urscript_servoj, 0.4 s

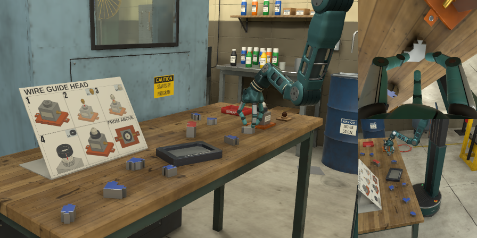R joints 49 11 97 27 -79 137, 383 -278 49, 0 0 -100, -100 9 0, 45, tips 0 -29 152, 25 14 152, -30 17 153. Torso joints 776. Base. Camera -19 1382 460, 40 -89 -23, -91 -42 2
servoj([0.8627, 0.1894, 1.6981, 0.4765, -1.3729, 2.3944])
rq_move(178)
set_thumb([0.000, -0.029, 0.152])
set_index([0.025, 0.014, 0.152])
set_middle([-0.030, 0.017, 0.153])
set_torso([0.776])
set_base([0.000, 0.000, 0.0000])

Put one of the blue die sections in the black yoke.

servoj([0.9337, 0.3537, 1.4526, 0.6891, -1.6296, 1.8956])
rq_move(179)
set_thumb([0.000, -0.030, 0.152])
set_index([0.026, 0.015, 0.152])
set_middle([-0.026, 0.015, 0.152])
